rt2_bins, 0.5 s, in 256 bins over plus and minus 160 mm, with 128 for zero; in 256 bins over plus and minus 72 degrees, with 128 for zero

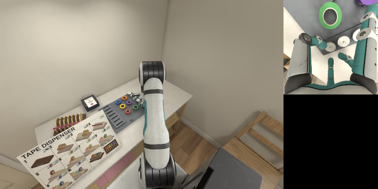R 510 -368 834, -1 0 -100, 14 -99 0, 43, tips 0 -29 133, 108 -35 134, 18 24 132, -17 24 132, -113 -37 129. Base. Camera 4 128 1599, 54 -50 -68, -67 -74 0

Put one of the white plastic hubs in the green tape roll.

0 128 129 128 128 128 128 186 128 128 128 128 128 128 128 128 128 128 128 128 128 128 128 128 128 128
